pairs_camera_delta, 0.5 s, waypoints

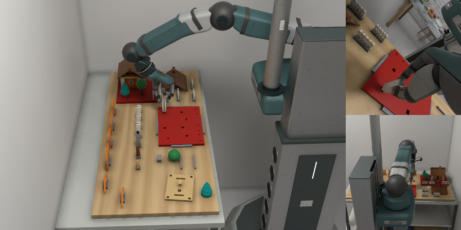R -34 -62 1813, 1 86 50, 100 -3 3, 5, tips 15 32 124, 16 59 126, 6 44 70. Base. Camera 1118, -1 -81 -59

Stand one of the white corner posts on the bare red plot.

position x=+0 y=+7 z=+5 rotation rx=+0.5 ry=-0.2 rz=+1.1 grip=-4 thumb thumb_x=+0 thumb_y=+3 thumb_z=-1 index index_x=+0 index_y=-3 index_z=-1 middle middle_x=+0 middle_y=+0 middle_z=+0 | base forward=+0 left=+0 turn_left=+0.0
